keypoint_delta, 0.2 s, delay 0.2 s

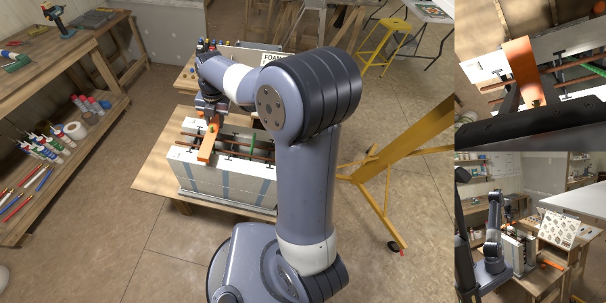R -45 496 463, 0 100 1, 97 0 -23, 39. Base. Head 13 56. Camera 908, 0 83 56, 100 0 0

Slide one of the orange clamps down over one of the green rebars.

R501545502509499497490499502 B500500500
